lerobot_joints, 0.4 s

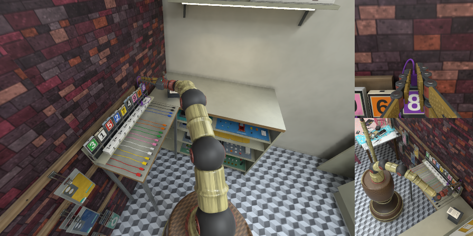R joints 25 47 21 51 104 67 56, 948 -159 226, 78 62 0, 62 -78 2, 11. Torso joints 112. Base. Camera 49 142 765, 58 -39 -72, -56 -83 0
{"j1.pos": 25.4, "j2.pos": 47.3, "j3.pos": 20.7, "j4.pos": 51.2, "j5.pos": 103.7, "j6.pos": 67.4, "j7.pos": 56.2, "grip.pos": 9, "t1.pos": 111.8, "forward.pos": 0.0, "left.pos": 0.0, "turn_left.pos": 0.0}

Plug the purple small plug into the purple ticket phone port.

{"j1.pos": 25.4, "j2.pos": 47.4, "j3.pos": 20.7, "j4.pos": 51.2, "j5.pos": 103.7, "j6.pos": 67.4, "j7.pos": 56.3, "grip.pos": 17, "t1.pos": 111.8, "forward.pos": 0.0, "left.pos": 0.2, "turn_left.pos": 0.0}
